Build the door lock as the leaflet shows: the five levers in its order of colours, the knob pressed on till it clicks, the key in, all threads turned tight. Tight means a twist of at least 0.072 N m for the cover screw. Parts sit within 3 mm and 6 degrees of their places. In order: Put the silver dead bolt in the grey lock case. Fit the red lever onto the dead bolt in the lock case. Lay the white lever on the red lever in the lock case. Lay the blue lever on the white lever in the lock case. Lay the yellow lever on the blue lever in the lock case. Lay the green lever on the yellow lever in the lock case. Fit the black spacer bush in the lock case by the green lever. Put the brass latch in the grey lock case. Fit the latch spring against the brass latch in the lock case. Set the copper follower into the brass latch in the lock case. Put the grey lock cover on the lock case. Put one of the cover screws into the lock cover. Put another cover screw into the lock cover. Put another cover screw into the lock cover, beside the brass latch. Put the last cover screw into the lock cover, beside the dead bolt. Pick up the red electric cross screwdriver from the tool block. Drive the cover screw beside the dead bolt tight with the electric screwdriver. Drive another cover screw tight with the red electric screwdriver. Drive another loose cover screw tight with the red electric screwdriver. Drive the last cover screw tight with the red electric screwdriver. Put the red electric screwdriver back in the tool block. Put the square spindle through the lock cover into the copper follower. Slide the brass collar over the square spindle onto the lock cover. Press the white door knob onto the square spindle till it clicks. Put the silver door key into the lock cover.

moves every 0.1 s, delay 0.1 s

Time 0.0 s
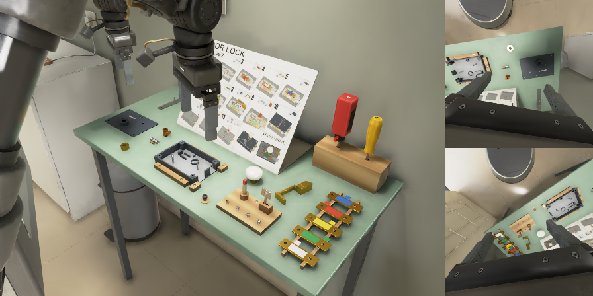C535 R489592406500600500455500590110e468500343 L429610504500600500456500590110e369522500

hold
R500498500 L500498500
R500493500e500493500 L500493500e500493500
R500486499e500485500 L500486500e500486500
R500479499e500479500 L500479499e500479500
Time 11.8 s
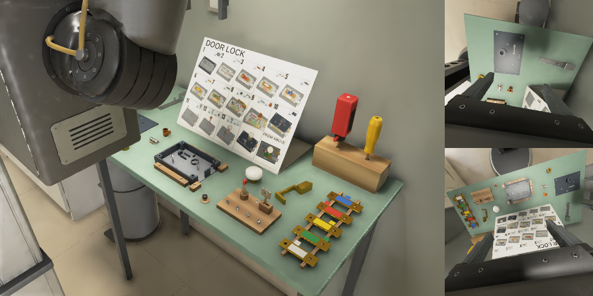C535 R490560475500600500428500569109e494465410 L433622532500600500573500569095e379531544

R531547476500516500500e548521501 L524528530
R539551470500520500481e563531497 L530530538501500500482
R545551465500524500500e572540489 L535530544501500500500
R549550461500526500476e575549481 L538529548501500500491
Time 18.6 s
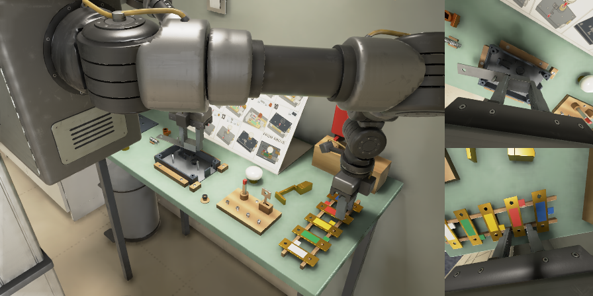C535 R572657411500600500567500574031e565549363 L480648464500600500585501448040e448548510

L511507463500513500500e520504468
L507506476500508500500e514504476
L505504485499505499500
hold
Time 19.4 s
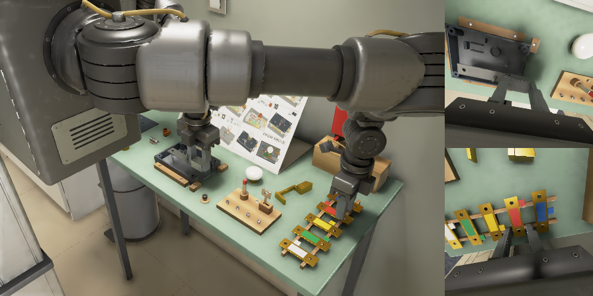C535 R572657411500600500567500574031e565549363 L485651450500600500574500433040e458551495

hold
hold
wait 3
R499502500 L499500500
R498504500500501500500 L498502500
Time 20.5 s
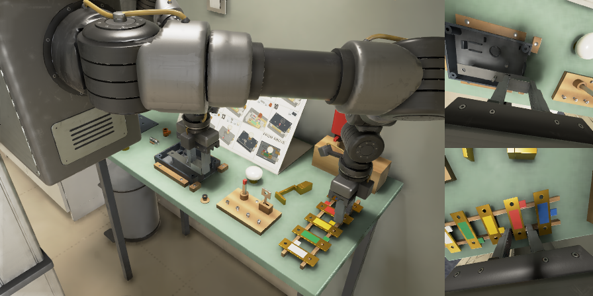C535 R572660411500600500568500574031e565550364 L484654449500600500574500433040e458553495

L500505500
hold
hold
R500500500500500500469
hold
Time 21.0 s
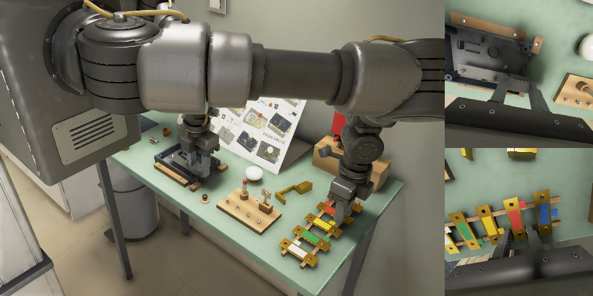C535 R572660411500600500568500574031e565551364 L484656449500600500574500433040e457556495

hold
hold
R499499500
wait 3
L499503500
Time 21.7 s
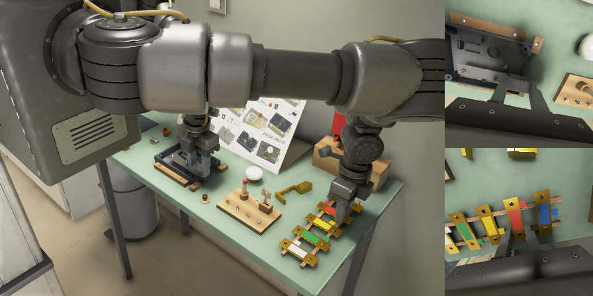C535 R572660411500600500567500574025e565551364 L484656449500600500574500433040e457556495

L499507500
L500510500
L500510500e496514502
L500508500e496514502
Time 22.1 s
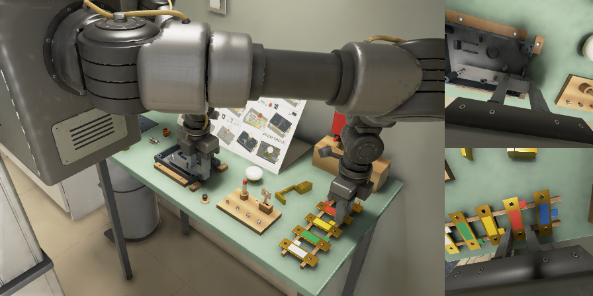C535 R572660411500600500567500574025e565551364 L484658449500600500574500433040e457558494

L499505500e497511501
hold
hold
L500500500
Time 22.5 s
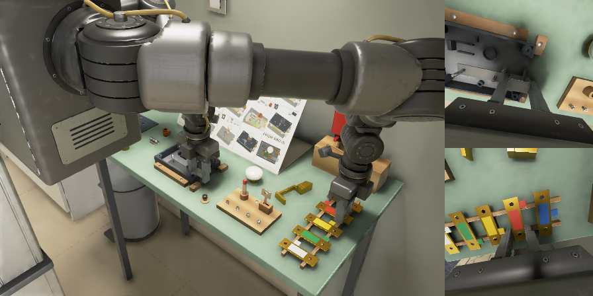C535 R572660411500600500567500574025e565551364 L484661449500600500574500433040e456563495

hold
hold
L500500500499500500510
L500500500499500500505
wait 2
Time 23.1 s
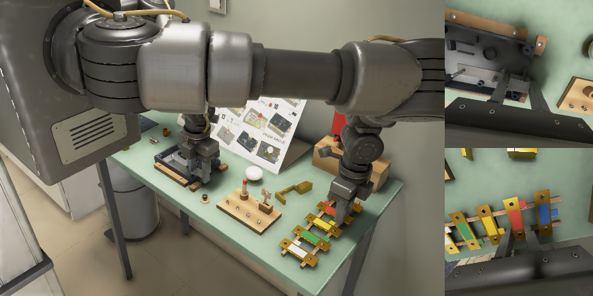C535 R572660411500600500567500574025e565551364 L484661449500600499574500433048e456563495

hold
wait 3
R500498500 L500496500
R499495500 L500492500
R496491502 L499486501
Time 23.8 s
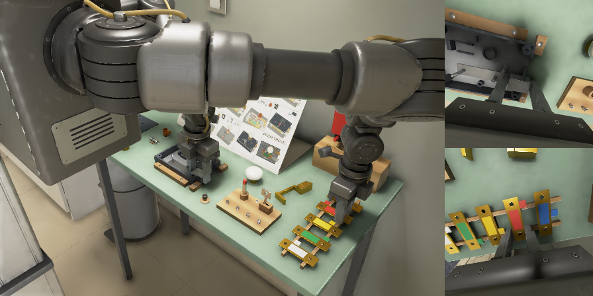C535 R572660411500600500567500574025e565551364 L484660449500600499574500433045e456563495

R492488504 L498481502501498500500
R483486508 L494480506500495500500
R474485513 L489483512500492500496
R462485520 L482487521500486500500
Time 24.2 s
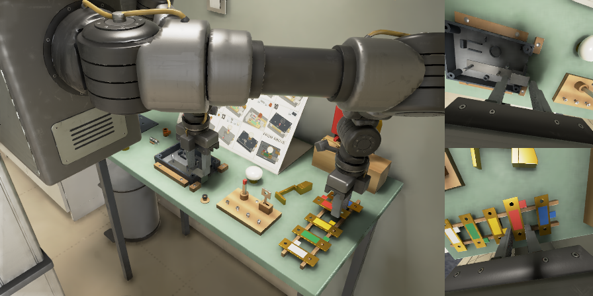C535 R568656412500600500568500574025e565548364 L484654450500600499576500435045e456558497

R453487524 L475490528500481501489e481492530
R445488527 L468494536500476501500e476487535
R440489531 L463497542500471500494e468488541
R438492531 L459500546500468500500e459495545
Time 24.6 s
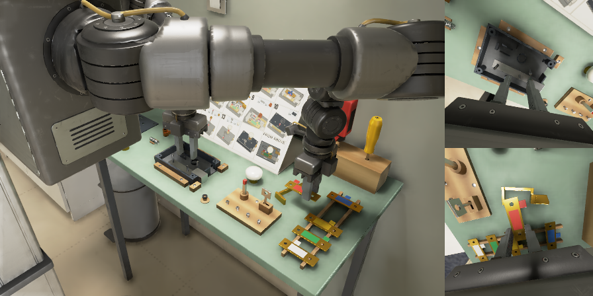C535 R550650422500600500568500574025e565547373 L474649461500600500590500457034e448554510

R437494532 L456501549500466501496e452500545
R437497532 L456503549500466501500e447503542
R437500531 L456505549500466500500e443502538
R438501530 L456506549500466500500
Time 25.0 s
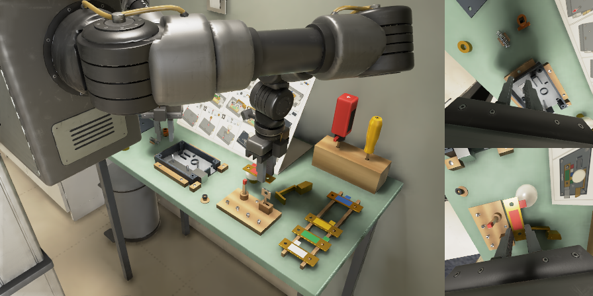C535 R524648435500600500567500574025e559548396 L456649481500600500600500505024e428553528

R437501530 L456507549500466501500
R438502531e460508558 L460507544500469501500
R440503531e457507554 L464506540501472500500
R447504527e459507544 L471506532501477500500
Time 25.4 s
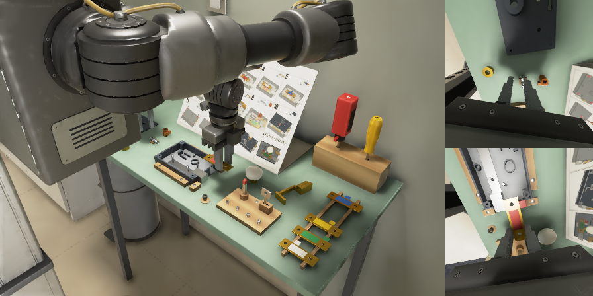C535 R498648447500600500568500574025e545552421 L438652501500600499586501551024e402554541

R455506522 L477505525500482501500
R466508516501499500500 L485504517500488500500
R475509512 L491502510500493500500
R486507506 L496501504501497500500
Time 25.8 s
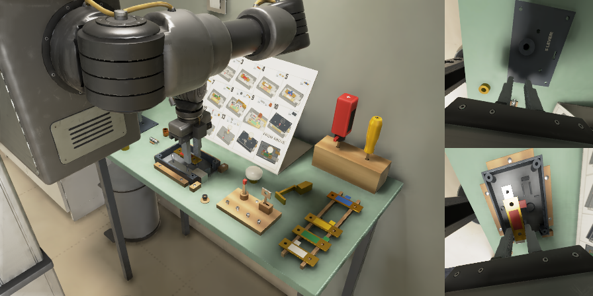C535 R478651457500600500567500574025e528555437 L428655512500600500569500572024e386555544

R494504503
R499502501
hold
hold
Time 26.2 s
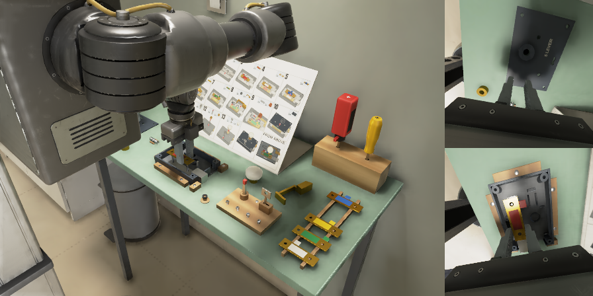C535 R474653459500600500567500574025e525558439 L427655513500600500567500574024e384555544

hold
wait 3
R500500499
hold
hold
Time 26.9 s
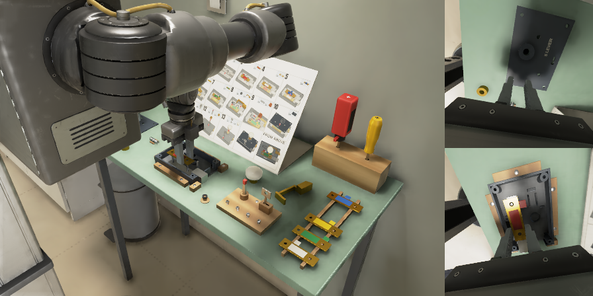C535 R474653459500600500567500574025e525558439 L427655513500600500567500574024e384555544

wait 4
R500501499500501500500
R500503498
R500509499
R500514500
R500517500
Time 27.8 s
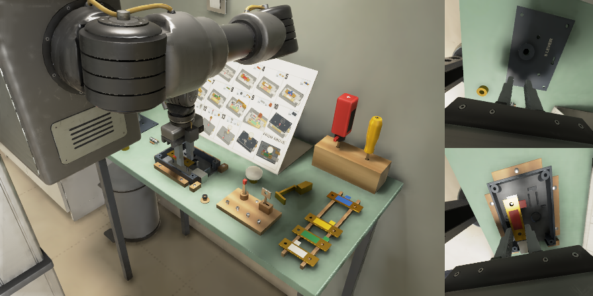C535 R474656459500600500568500574025e524561439 L427655513500600500567500574024e384555544

R500516500
R500511500
hold
hold
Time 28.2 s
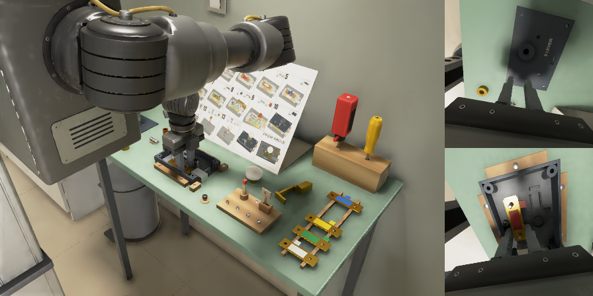C535 R474661459500600500568500574025e524564438 L427655513500600500567500574024e384555544

hold
R500500499500500500510
R500500499500500500505
hold
R500500500
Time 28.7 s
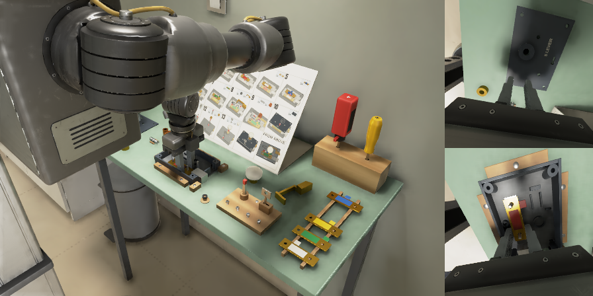C535 R474662459500600500568500574034e524564438 L427655513500600500567500574024e384555544

hold
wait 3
R500498500 L500498500
R500493500e500492500 L500492500e501491500
R500485500e500484500 L500484500e501482500
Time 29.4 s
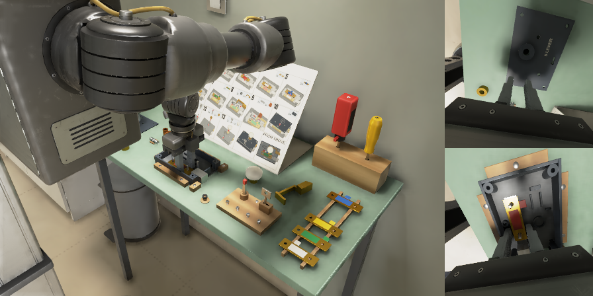C535 R474661459500600500568500574030e524564438 L427655513500600500567500574024e384555544

R500477500e500477500 L500477500e501477500
R499472499e501474500 L500473499e500475500
R500472499e501473500 L500472499e500474500
R500474500e501474500 L500474500e500474500
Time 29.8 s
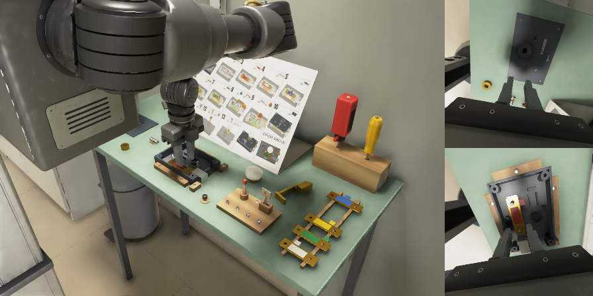C535 R474653459500600500568500574030e524555438 L427646514500600500567500574024e385546544

R500476500e500476500 L500476500e500476500
R500476500e500477500 L500477500e500477500
R500477500e500477500 L500477500e500477500
R500481500e500480500 L500481500e500480500
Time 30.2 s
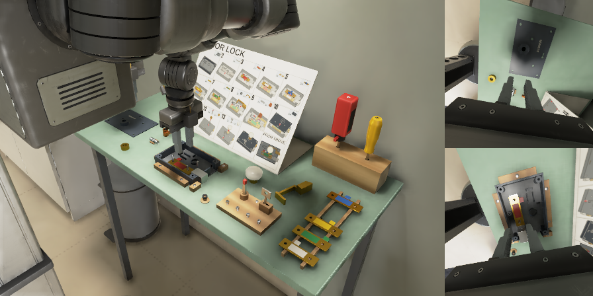C535 R474642459500600500568500574030e524545438 L427635514500600500567500574024e385535544

R500488500e499486499 L500488500e501486499
Re500494499
hold
L500500500
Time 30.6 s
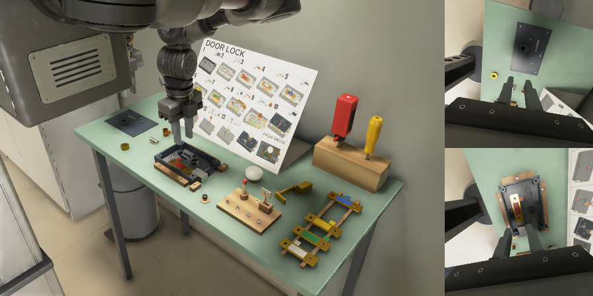C535 R474636459500600500567500574030e524539438 L427630514500600500567500574024e385529544

hold
hold
R503500495 L500506499
R508500491 L500514499
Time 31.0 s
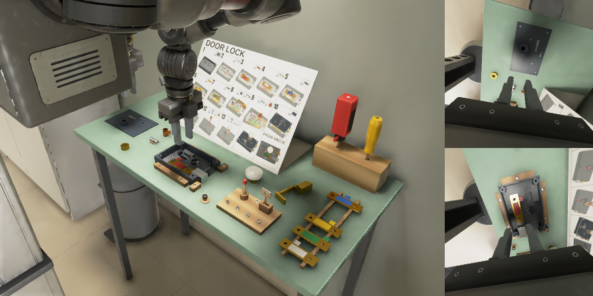C535 R474637459500600500568500574030e524539438 L427630514500600500567500574024e385529544

R515501483 L500527499
R522501476 L501538499
R531501466 L500543500
R538501458500500500503 L500541499e504527493
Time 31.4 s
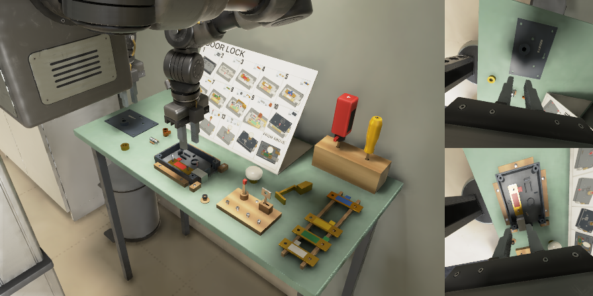C535 R480637452500600500568500574030e530539433 L427640513500600500567500574024e386537543

R543502451 L500532499500500500500e505520494
R546502449499500500504 L500520499
R548501447 L500509500
R548501447e538492432
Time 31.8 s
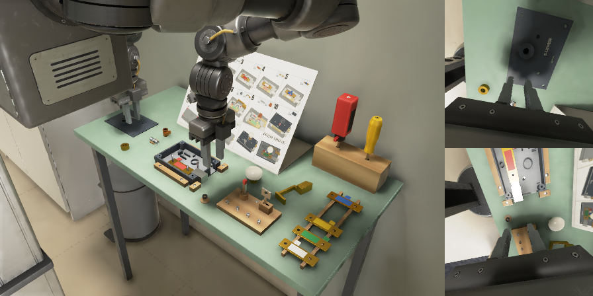C535 R497638434500600500568500574035e547539415 L427654513499600500567501574024e387546540

R546502447e533492426
R547504447e527498415
R547511447e518505408
R547517447500500500500e509503411
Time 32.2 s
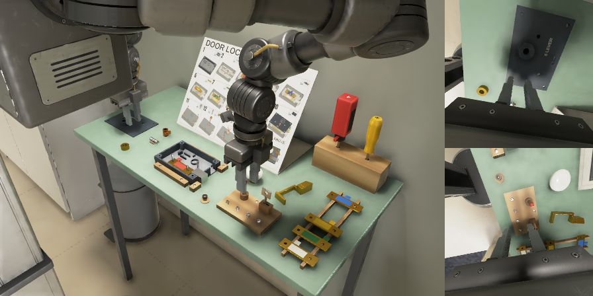C535 R517639412500600500567500574035e561537383 L427655513500600500567500574024e387547540

R545523449e501501424
R540527454e496501441
R534528463e494504457
R526526471e492510468
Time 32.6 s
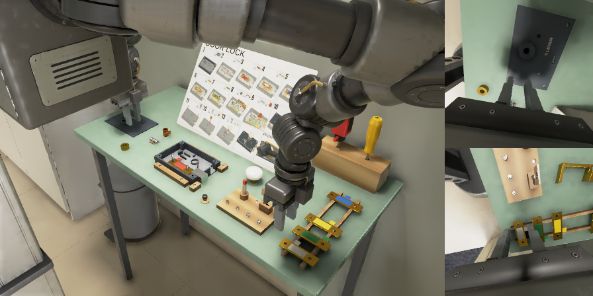C535 R537649389500600500568500574035e562538348 L427655513500600500567500574024e387547540

R518520480e493510476
R511512487e495507486
R505506495
R501502499500500500500 L499500500
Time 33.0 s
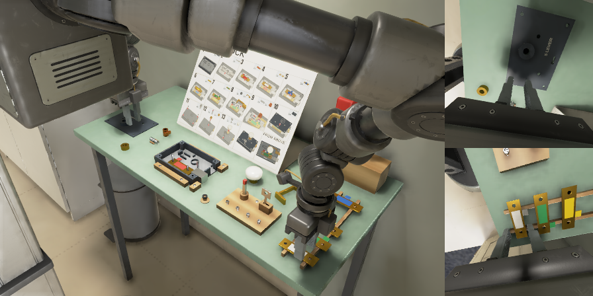C535 R544656382500600500567500574035e560541341 L427655513500600500567500574024e387547540

hold
hold
hold
hold
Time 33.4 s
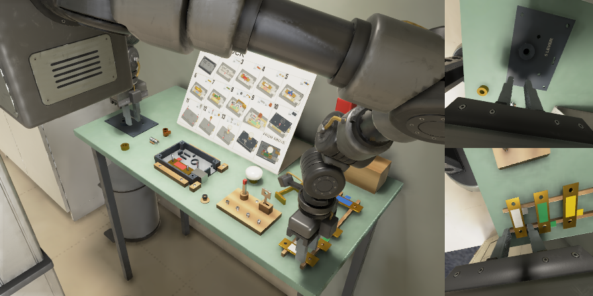C535 R544657381500600500567500574035e560542341 L427655513500600500567500574024e387547540

hold
hold
R500502501
R500504501
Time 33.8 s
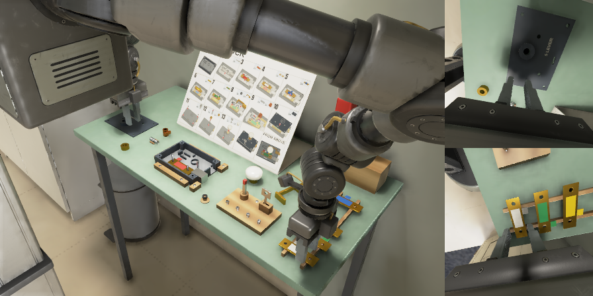C535 R544657381500600500567500574035e560542341 L427655513500600500567500574024e387547540

R500506501500499500500
R500508500
R500506500
hold
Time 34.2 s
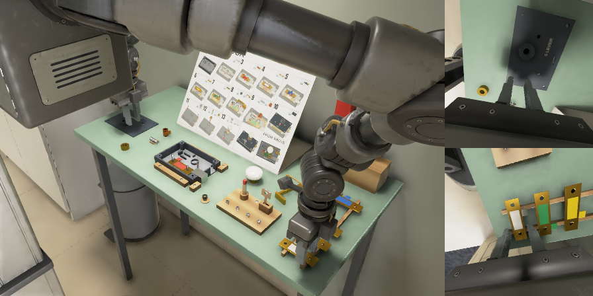C535 R545659382500600500567500574035e560543342 L427655513500600500567500574024e387547540

R500500500
R500500500500500500465
hold
hold
hold
